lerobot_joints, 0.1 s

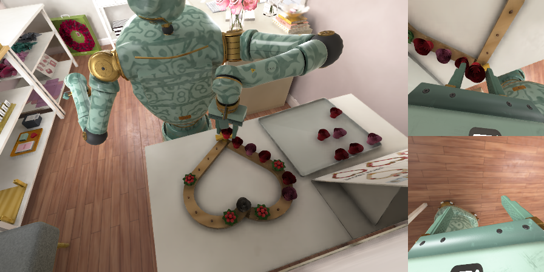R joints 38 27 141 126 89 139 30, -88 -485 698, -18 -6 -98, -93 -32 19, 110. L joints 125 39 -98 129 135 -102 84, 413 133 885, -1 1 -100, -58 -82 0, 46. Torso joints 166. Base. Camera 833 1 1398, -63 8 -77, 20 98 -6
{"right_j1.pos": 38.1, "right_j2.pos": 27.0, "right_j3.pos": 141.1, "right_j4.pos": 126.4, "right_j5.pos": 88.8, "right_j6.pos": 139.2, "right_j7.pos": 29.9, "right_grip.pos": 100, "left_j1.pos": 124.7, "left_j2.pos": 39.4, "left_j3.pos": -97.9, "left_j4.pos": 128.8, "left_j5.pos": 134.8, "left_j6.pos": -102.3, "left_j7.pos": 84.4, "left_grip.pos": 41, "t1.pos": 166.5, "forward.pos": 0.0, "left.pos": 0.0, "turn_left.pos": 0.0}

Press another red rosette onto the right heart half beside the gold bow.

{"right_j1.pos": 38.1, "right_j2.pos": 27.1, "right_j3.pos": 141.1, "right_j4.pos": 126.4, "right_j5.pos": 88.8, "right_j6.pos": 139.3, "right_j7.pos": 29.8, "right_grip.pos": 100, "left_j1.pos": 123.7, "left_j2.pos": 32.6, "left_j3.pos": -97.7, "left_j4.pos": 125.2, "left_j5.pos": 133.2, "left_j6.pos": -100.1, "left_j7.pos": 86.5, "left_grip.pos": 32, "t1.pos": 166.4, "forward.pos": 0.0, "left.pos": 0.0, "turn_left.pos": 0.0}
